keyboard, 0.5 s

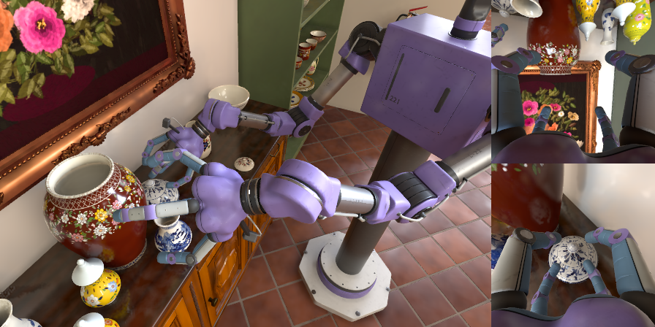R -282 668 659, -73 54 -42, -2 59 81, 70, tips 0 -45 179, 45 0 179, 0 45 179, -57 2 179. L -160 444 338, -91 38 16, 14 65 -74, 160, tips 0 90 179, 89 -1 179, 0 -90 179, -90 0 179. Camera 1701, 0 69 72, 100 0 0

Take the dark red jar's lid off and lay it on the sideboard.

R> d26 r44 w10 i21 q14 j9 x1 ring 9 -1 0 L> d3 r2
